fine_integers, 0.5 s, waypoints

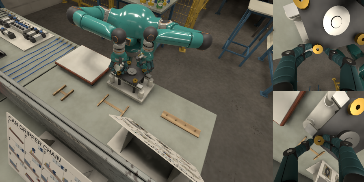R 481 27 157, 0 -2 -100, -50 86 -2, 24, tips 0 -22 146, 12 19 147, -12 21 147. L 407 170 159, 0 0 -100, -58 -82 0, 33, tips 0 25 145, 12 -25 147, -12 -25 146. Base. Camera 1064 241 765, -61 -9 -79, -26 96 8
48131,2738,15724,8185,-30289,280,2449,0,-2165,14557,1151,1900,14716,-1151,2086,14669,40702,16998,15889,-29936,9495,-8,3297,0,2522,14512,1151,-2464,14685,-1152,-2505,14613,0,0,0

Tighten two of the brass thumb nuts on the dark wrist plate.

48231,2846,15615,20825,-23444,305,3323,0,-2500,14561,1151,2474,14703,-1152,2437,14680,40716,16988,15876,-29936,9496,-4,3281,0,2534,14509,1152,-2427,14677,-1151,-2487,14605,-9,-13,-1
